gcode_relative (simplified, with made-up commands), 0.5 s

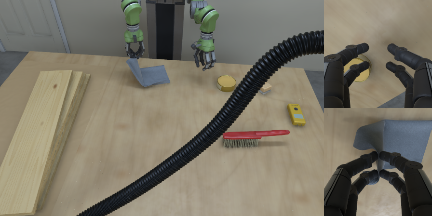R 623 -88 1018, 0 -1 -100, -34 94 -1, 0, tips 18 -6 147, 18 10 147, -18 9 146, -18 -7 146. L 635 271 986, 17 3 -98, -76 -63 -15, 30, tips 18 23 147, 18 -23 146, -18 -23 146, -18 23 147. Camera 1725 173 1784, -69 -8 -72, -11 99 0

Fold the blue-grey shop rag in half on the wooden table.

T1 G91 G1 X-22.4 Y69.3 Z-44.8 A0.3 B0.3 C-1.0 S0.3
